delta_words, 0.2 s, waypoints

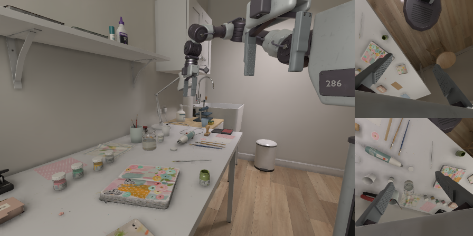R 60 37 894, -7 99 -10, 29 -7 -95, 104. L 186 -38 360, 0 100 0, 31 0 -95, 104. Camera 339, 0 18 98, 100 0 0

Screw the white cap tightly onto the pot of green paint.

R right 14 down 28 away 19 tipnear 3 ccw 2 tipleft 1 L right 0 tipaway 0
